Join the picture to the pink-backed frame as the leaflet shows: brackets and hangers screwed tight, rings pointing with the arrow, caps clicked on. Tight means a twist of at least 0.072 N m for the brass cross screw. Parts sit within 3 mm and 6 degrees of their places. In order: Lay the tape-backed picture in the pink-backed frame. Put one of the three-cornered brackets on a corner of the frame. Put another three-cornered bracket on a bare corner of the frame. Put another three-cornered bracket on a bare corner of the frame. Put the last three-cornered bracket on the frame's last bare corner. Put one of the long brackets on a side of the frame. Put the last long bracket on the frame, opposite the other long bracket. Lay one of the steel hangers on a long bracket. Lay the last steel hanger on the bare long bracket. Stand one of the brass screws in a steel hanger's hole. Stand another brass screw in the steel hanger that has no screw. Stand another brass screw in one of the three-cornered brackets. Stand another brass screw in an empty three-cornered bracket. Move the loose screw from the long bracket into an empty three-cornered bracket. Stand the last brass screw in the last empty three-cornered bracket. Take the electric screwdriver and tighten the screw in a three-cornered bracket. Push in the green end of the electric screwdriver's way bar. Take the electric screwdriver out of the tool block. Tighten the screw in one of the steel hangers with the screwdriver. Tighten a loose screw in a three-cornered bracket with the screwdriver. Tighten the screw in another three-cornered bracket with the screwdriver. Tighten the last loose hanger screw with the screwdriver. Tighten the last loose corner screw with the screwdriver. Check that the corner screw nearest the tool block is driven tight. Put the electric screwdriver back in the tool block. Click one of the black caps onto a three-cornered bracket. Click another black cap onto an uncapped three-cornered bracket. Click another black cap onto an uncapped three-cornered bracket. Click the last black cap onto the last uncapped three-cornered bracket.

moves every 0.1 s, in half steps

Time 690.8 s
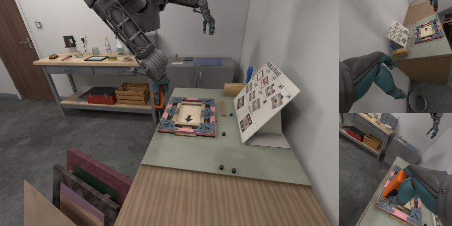C531 R484589430493600504521498598036t516520624i524571625m505571625r490544556e433472415 L574549630501600499461501592080t514500625i523406626m506406625r490460566e488482692

R498498499
R498500499
R500504500
R500506500500502500500
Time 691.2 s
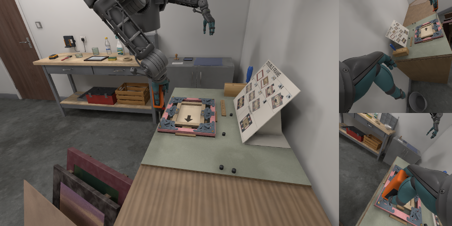C531 R484589429493600504522498598036t516520625i524571625m505571625r490544556e433472415 L574549630501600499461501592080t514500625i523406626m506406625r490460566e488482692

R500508500
hold
Rt503535488m500484494
R497508501500502500500
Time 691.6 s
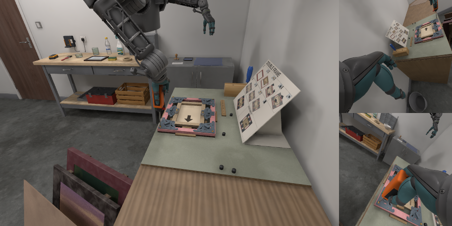C531 R484589429493600504522498597035t516520624i524571625m506571625r490544556e433472415 L574549630501600499461501592080t514500625i523406626m506406625r490460566e488482692

hold
hold
hold
hold
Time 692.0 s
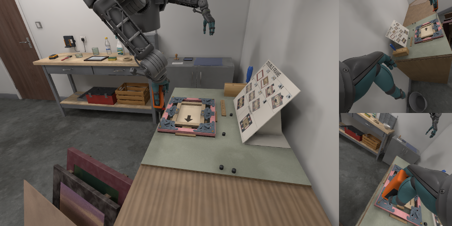C531 R484590429494600504523497597035t516520624i524571625m506571625r490544556e433472415 L574549630501600499461501592080t514500625i523406626m506406625r490460566e488482692

R499508502500502500500
hold
hold
Rt502535489
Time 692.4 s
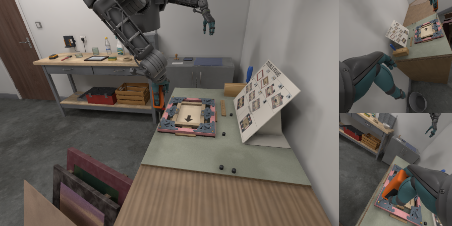C531 R484590429494600504524497597035t516520624i524571625m506571625r490544556e433472415 L574549630501600499461501592080t514500625i523406626m506406625r490460566e488482692

R497508501500502500500
hold
hold
hold
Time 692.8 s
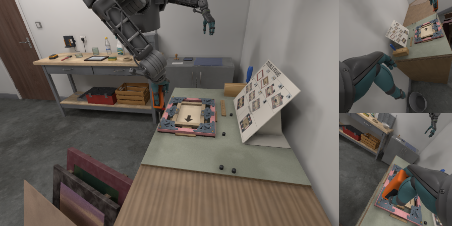C531 R484590429494600504525497597035t515520624i524571625m506571625r490544556e433472415 L574549630501600499461501592080t514500625i523406626m506406625r490460566e488482692

R499506502500502500500
R499508502
hold
hold
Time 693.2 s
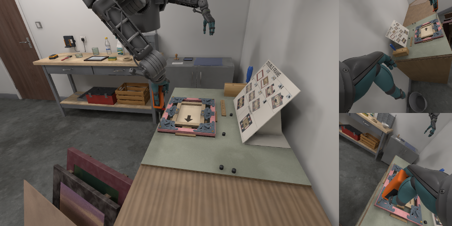C531 R484590429494600504526497597035t515520624i524571625m506571625r490544556e433472415 L574549630501600499461501592080t514500625i523406626m506406625r490460566e488482692

hold
R501508503499502502500
hold
hold
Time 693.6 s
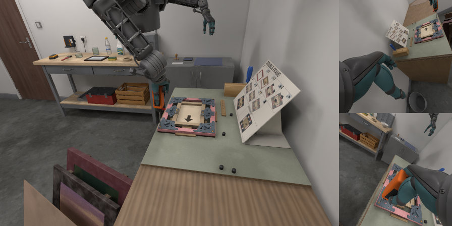C531 R484590429493600504526498596036t515520624i524571625m506571625r490544556e433472415 L574549630501600499461501592080t514500625i523406626m506406625r490460566e488482692

hold
R499506502500502500500
R499508502
hold
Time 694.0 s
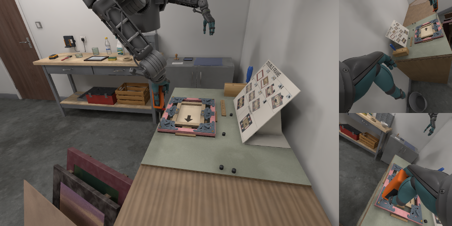C531 R484590429493600504527498596036t515520624i524571625m506571625r490544556e433472415 L574549630501600499461501592080t514500625i523406626m506406625r490460566e488482692

hold
R499508502500502500500
hold
hold
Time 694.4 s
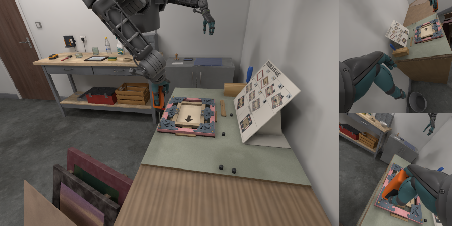C531 R484590429493600504528498596036t515520624i524571625m506571625r490544556e433472415 L574549630501600499461501592080t514500625i523406626m506406625r490460566e488482692

R497506501500502500500
R497508501
hold
hold
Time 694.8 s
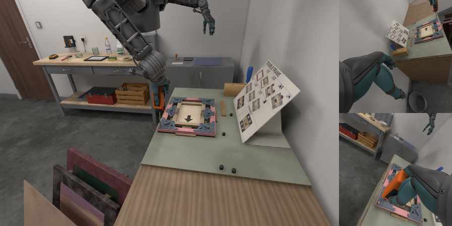C531 R484590429494600504529498596036t515520624i524571625m506571625r490544556e433471415 L574549630501600499461501592080t514500625i523406626m506406625r490460566e488482692

hold
R499508502500502500500
hold
hold
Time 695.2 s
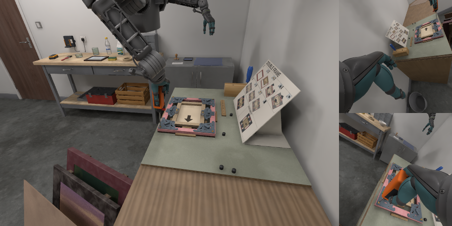C531 R484590429494600504530498596036t515520624i524571625m506571625r490544556e433471415 L574549630501600499461501592080t514500625i523406626m506406625r490460566e488482692

hold
R499506502500502500500
hold
R499508502
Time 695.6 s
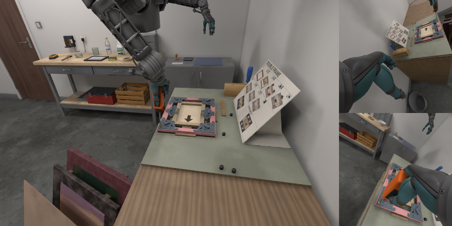C531 R484591429494600504530498595036t514520624i524571625m506571625r490544556e433472415 L574549630501600499461501592080t514500625i523406626m506406625r490460566e488482692

R499508502500502500500
hold
Rt507534489
hold
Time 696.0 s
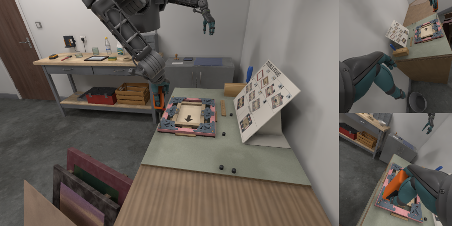C531 R484591429494600504530498595035t511521624i524570625m506572625r490544556e433472415 L574549630501600499461501592080t514500625i523406626m506406625r490460566e488482692

hold
R499498502500500500500t510534489m499482494
hold
R502500501t512534489i497483495
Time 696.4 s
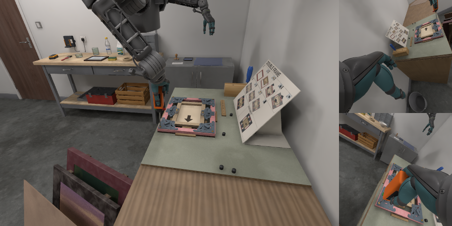C531 R484590430493600505529497596035t510521624i525570625m507573626r490544556e433472415 L574549630501600499461501592080t514500625i523406626m506406625r490460566e488482692

Rt513535488m498481493
hold
hold
hold
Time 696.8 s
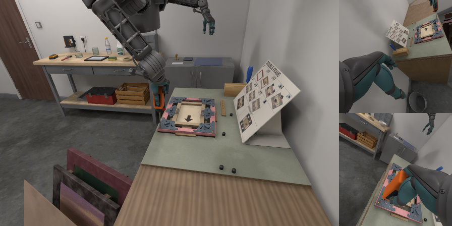C531 R484590430494600504529498596036t513521624i524570625m506572625r490544556e433472415 L574549630501600499461501592080t514500625i523406626m506406625r490460566e488482692

Rt511535488
hold
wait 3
R499500502500498500500t512535488
R499500502500488500500
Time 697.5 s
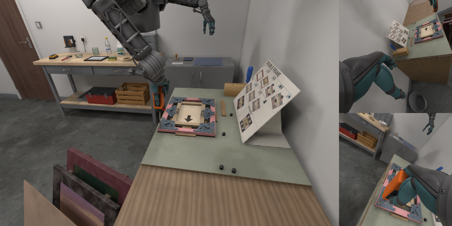C531 R484590430494600504529498596036t514520624i524570625m506572625r490544556e433472415 L574549630501600499461501592080t514500625i523406626m506406625r490460566e488482692

R499500502500480500500
R499500502500476500500
R500500500502478501500
R502500501501488503500t506535488m500485495
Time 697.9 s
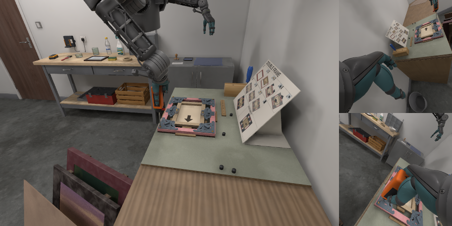C531 R484591430493600504513497599035t520520625i524571625m506570625r490544556e434474414 L574549630501600499461501592080t514500625i523406626m506406625r490460566e488482692

hold
Rt502536488i497481494
hold
hold
R500500500500498500500
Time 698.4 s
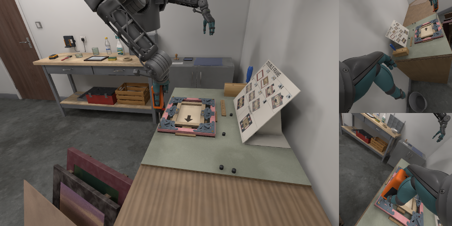C531 R484591430492600503511498599035t520520625i522571625m506570625r490544556e435474414 L574549630501600499461501592080t514500625i523406626m506406625r490460566e488482692

R499500502500488500500t501535488
R499500502500484500500
hold
hold
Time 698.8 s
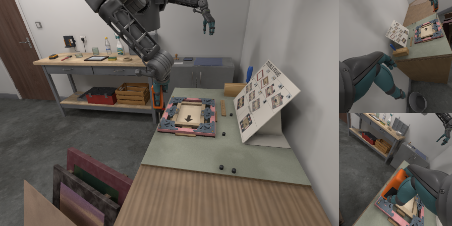C531 R484591430492600503504498600035t520520625i522571625m506570625r490544556e435475413 L574549630501600499461501592080t514500625i523406626m506406625r490460566e488482692

R500498500t499535488i499481495
R500496500
R500494500
R500492500
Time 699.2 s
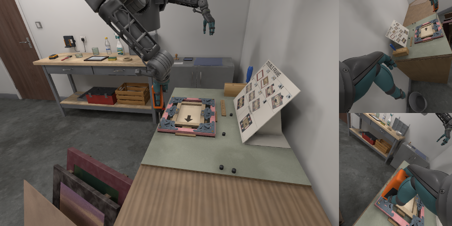C531 R484590430492600503504498600035t518520624i523571626m506570625r490544556e435475413 L574549630501600499461501592080t514500625i523406626m506406625r490460566e488482692

hold
hold
hold
Rt500535488
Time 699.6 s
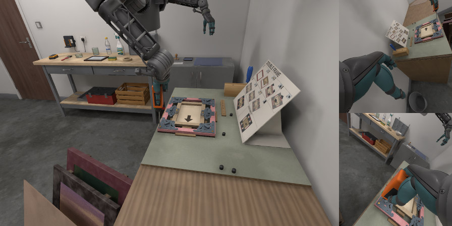C531 R484590430492600503504498600035t518520624i523571626m506571625r490544556e435474413 L574549630501600499461501592080t514500625i523406626m506406625r490460566e488482692

hold
hold
R501494498
R501490498
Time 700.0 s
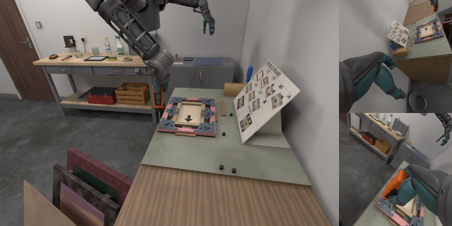C531 R484589430492600503504498600036t516520624i523571626m506571626r490544556e435474414 L574549630501600499461501592080t514500625i523406626m506406625r490460566e488482692

R500486500
R500482500
R500476500
R502472501
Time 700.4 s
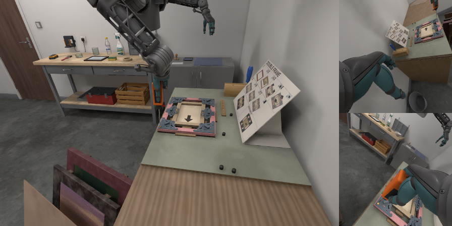C531 R484585430492600503504498600036t516520624i523571626m506571626r490544556e434472414 L574549630501600499461501592080t514500625i523406626m506406625r490460566e488482692

R507468512500498500500
R517470528
R530480552501498498500t501534489i499482495m499484494
R543490572501496498500
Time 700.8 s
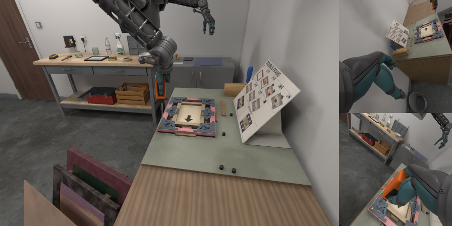C531 R489581438493600503502498600036t515520624i523571626m506571626r490544556e433470415 L574549630501600499461501592080t514500625i523406626m506406625r490460566e488482692

R553498589501494498500
R556502596501494498500
R554502595502494497500
R552502591502494497500
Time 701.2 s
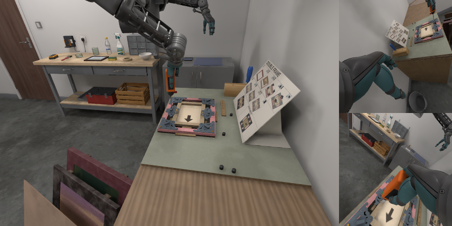C531 R500581457494600503498497600036t514520624i524571626m506571626r490544556e438479412 L574549630501600500461501592080t514500625i523406626m506406625r490460566e488482692

R545510576
R534516557501498498500
R517522531
R507522512
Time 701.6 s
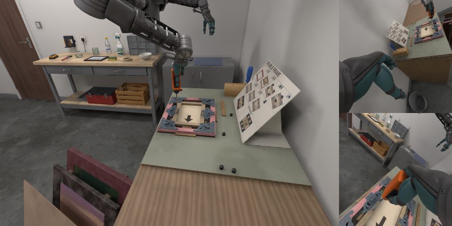C531 R506585467495600503496496600036t514520624i524571626m506571626r490544556e444491409 L574549630501600500461501592080t514500625i523406626m506406625r490460566e488482692

R502516501
hold
hold
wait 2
Rt504534489
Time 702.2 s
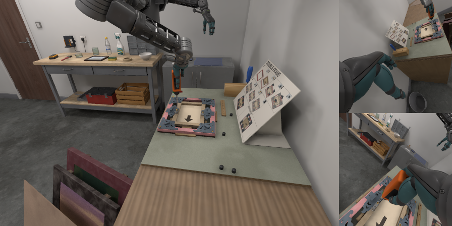C531 R506587467495600504496496600036t514520624i524571626m506571626r490544556e445492409 L574549630501600499461501592080t514500625i523406626m506406625r490460566e488482692

R498502499
R497506501
R497508501
R498506499
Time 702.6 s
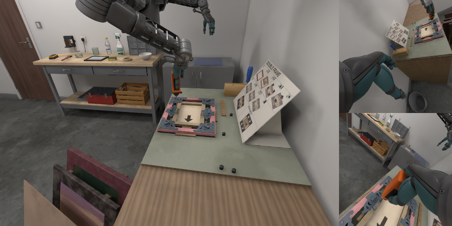C531 R505588468495600504496496600036t515520624i524571626m506571626r490544556e445493409 L574549630501600499461501592080t514500625i523406626m506406625r490460566e488482692

R501506498499498502500
R503506499
R500498500500500500500
hold
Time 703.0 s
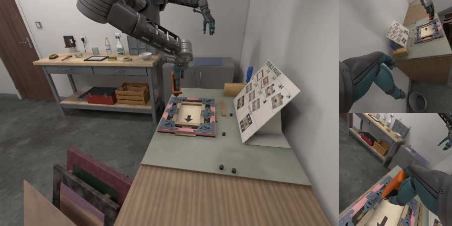C531 R505589467494600503496496600036t515520624i524571626m506571626r490544556e446494409 L574549630501600499461501592080t514500625i523406626m506406625r490460566e488482692

hold
hold
hold
hold
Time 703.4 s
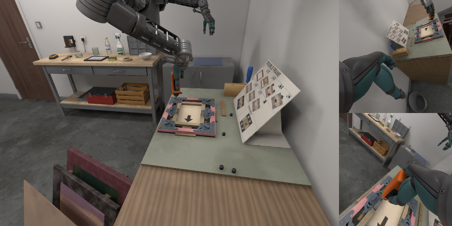C531 R505589467494600503496496600036t515520624i524571626m506571626r490544556e445494409 L574549630501600499461501592080t514500625i523406626m506406625r490460566e488482692

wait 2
R502502501
R503504499
R500508500
R498508499500502500500
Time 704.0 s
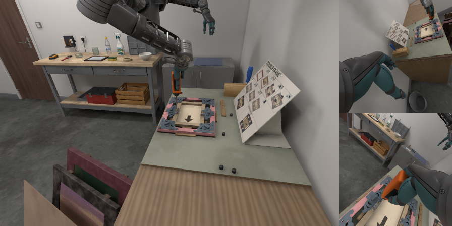C531 R506589467495600503496496600036t515520624i524571625m506571625r490544556e446494409 L574549630501600499461501592080t514500625i523406626m506406625r490460566e488482692

hold
R497508501
hold
hold
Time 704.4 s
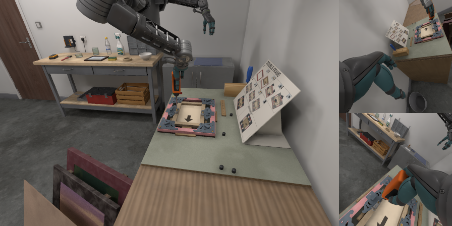C531 R506589467495600504496496600036t515520624i524571625m506571625r490544556e445494409 L574549630501600499461501592080t514500625i523406626m506406625r490460566e488482692

R497508501500502500500
hold
hold
hold
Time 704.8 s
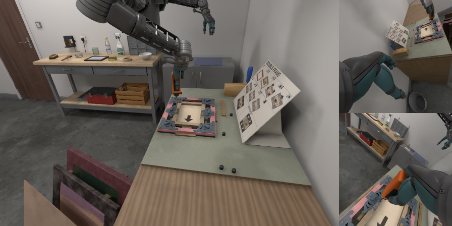C531 R506589467495600504497496600036t515520624i524571625m506571625r490544556e445494409 L574549630501600499461501592080t514500625i523406626m506406625r490460566e488482692

R500508500499502502500
hold
hold
hold
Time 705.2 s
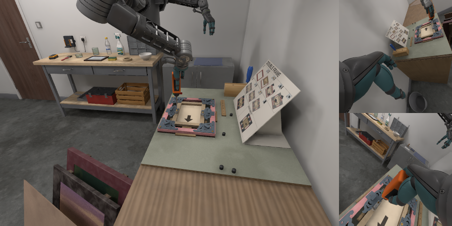C531 R506589467494600503498497600036t515520624i524571625m506571625r490544556e445494409 L574549630501600499461501592080t514500625i523406626m506406625r490460566e488482692

R497508501500502500500
hold
hold
hold
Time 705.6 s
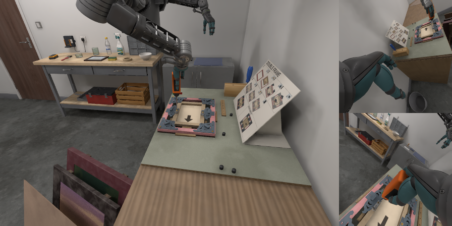C531 R506590468494600503499497600036t515520624i524571625m506571625r490544556e445494409 L574549630501600499461501592080t514500625i523406626m506406625r490460566e488482692

R498508499500502500500
hold
hold
R497508501
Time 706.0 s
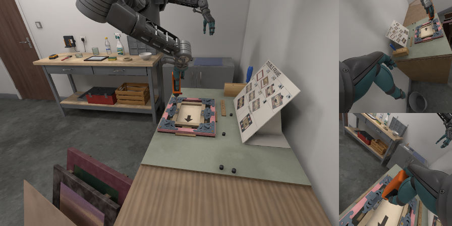C531 R506590467495600504500496600036t515520624i524571625m506571625r490544556e445493409 L574549630501600499461501592080t514500625i523406626m506406625r490460566e488482692

hold
R497508501500502500500
hold
hold
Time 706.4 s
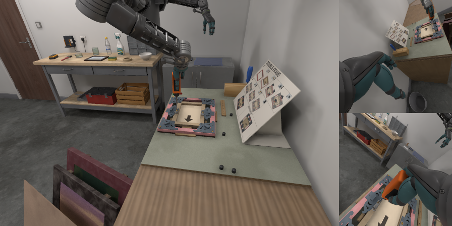C531 R506590467495600504501496600036t515520624i524571625m506571625r490544556e445493409 L574549630501600499461501592080t514500625i523406626m506406625r490460566e488482692

hold
R499508502499502502500t504534489m500483493
hold
hold
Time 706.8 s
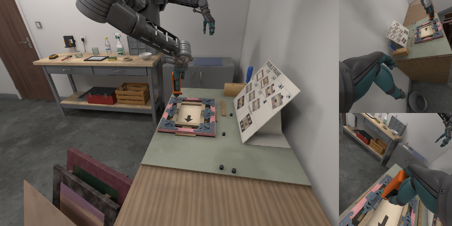C531 R506590468494600503501497600036t515520624i524571625m507571625r490544556e445494409 L574549630501600499461501592080t514500625i523406626m506406625r490460566e488482692

R497508501
R496508499500502500500
hold
hold
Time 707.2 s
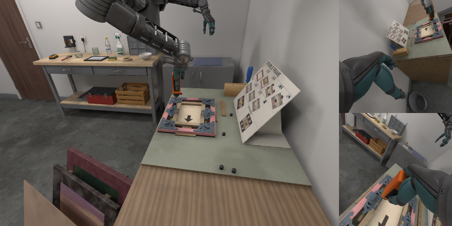C531 R506590468495600503502497600036t515520624i524571625m507571625r490544556e445493409 L574549630501600499461501592080t514500625i523406626m506406625r490460566e488482692

R497508501
R499508497502502501500
hold
hold
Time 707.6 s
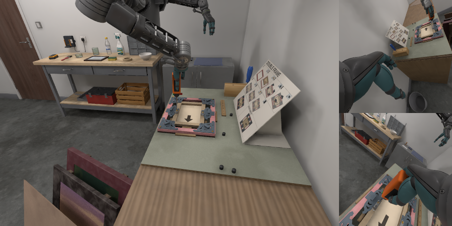C531 R506590467494600504503496600036t515520624i524571625m507571625r490544556e445493409 L574549630501600499461501592080t514500625i523406626m506406625r490460566e488482692

R497508501
R499510502499502502500
hold
R497508501
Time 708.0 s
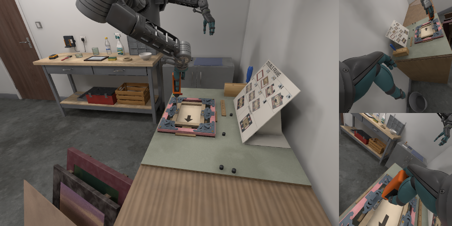C531 R506590467494600504504497600036t515520624i524571625m507571625r490544556e445494409 L574549630501600499461501592080t514500625i523406626m506406625r490460566e488482692

R494508501500502500500
hold
hold
R497508501
